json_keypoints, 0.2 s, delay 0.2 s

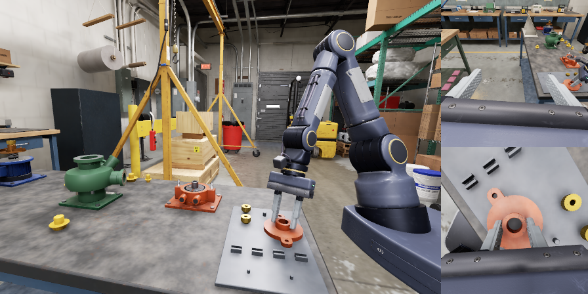R 367 -198 865, 26 18 -95, 56 -83 0, 40. L 273 298 1201, 84 -48 -24, -51 -86 -7, 110. Base. Camera 682 234 1145, -30 -94 -17, -95 30 2
{"right": {"points": [335.1, -219.7, 978.6, 350.2, -173.0, 865.1, 383.5, -222.6, 864.8]}, "left": {"points": [172.2, 356.3, 1229.9, 240.1, 242.8, 1196.1, 306.5, 354.2, 1205.7]}, "base": [0.0, 0.0, 0.000]}

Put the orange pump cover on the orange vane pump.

{"right": {"points": [335.8, -219.7, 993.9, 353.8, -177.3, 880.4, 381.5, -218.6, 880.2]}, "left": {"points": [172.8, 356.2, 1229.7, 240.7, 242.7, 1196.0, 307.1, 354.0, 1205.6]}}
